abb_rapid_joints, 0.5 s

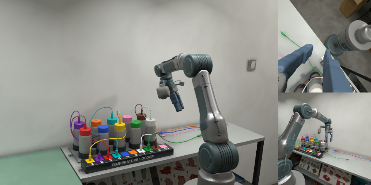R joints 22 25 81 -16 97 -45, 453 -246 245, -48 -11 -87, -38 92 9, 36. Torso joints 18. Base. Camera -544 979 691, 72 -66 -22, -67 -74 3
MoveAbsJ [22.0,25.4,81.2,-16.3,97.4,-44.7], vmax, fine, tool0;
g_MoveTo 35.8;
Set_torso [18.4];
Set_base [0.0,0.0,0.0];

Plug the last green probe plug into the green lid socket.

MoveAbsJ [23.9,29.6,87.9,-42.1,83.7,-63.2], vmax, fine, tool0;
Set_base [0.0,0.1,0.0];
